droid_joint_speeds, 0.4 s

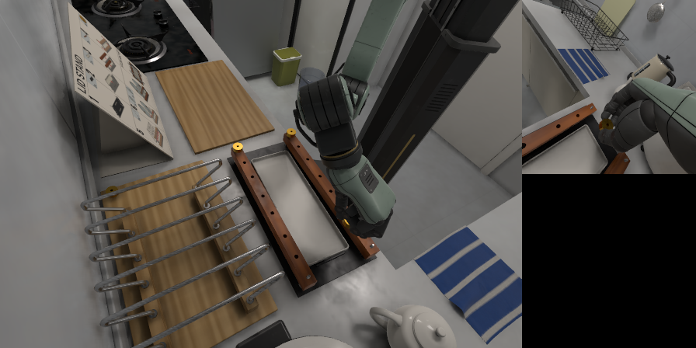R joints -65 28 98 40 -113 -59, 189 529 141, 0 -1 -100, -82 57 -1, 17, tips 19 39 148, 31 75 150, 8 74 149, -14 51 67. Torso joints 625. Base. Camera 399 814 620, -4 -62 -79, -99 -6 9

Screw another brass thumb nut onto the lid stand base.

[-0.32, 0.00, -0.18, 0.01, 0.04, -0.26, 0.99, 0.000, 0.000, 0.000, 0.000, 0.000, 0.000, 0.000, 0.000, 0.000, 0.000, 0.000, 0.000, 0.000, 0.000, 0.000, 0.000]
